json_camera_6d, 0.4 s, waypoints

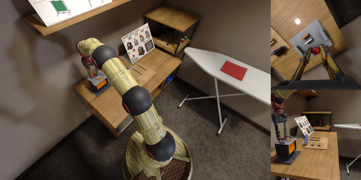R -361 -139 1037, 0 57 82, -96 22 -15, 35. Camera 945, 0 -57 -82
{"arm": {"position": [-0.361, -0.139, 1.037], "rotation": [0.264, 0.794, -0.547, -0.965, 0.217, -0.150], "gripper": 0.035}}

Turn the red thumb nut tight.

{"arm": {"position": [-0.362, -0.139, 1.037], "rotation": [0.911, 0.337, -0.238, -0.413, 0.747, -0.521], "gripper": 0.035}}
